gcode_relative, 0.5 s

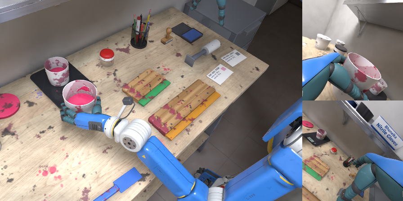R 535 -16 340, 0 0 -100, 100 0 0, 96, tips 15 -12 123, 21 106 124, 4 106 125. L 643 443 136, 88 -37 -30, -39 -92 -1, 91, tips 14 9 124, 20 -98 126, 4 -96 126. Camera 204 733 786, 35 -55 -76, -74 -66 14

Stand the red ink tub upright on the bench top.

T2 G91 G1 X-45.6 Y-13.5 Z-61.7 A-0.2 B0.1 C-3.7 S77.0
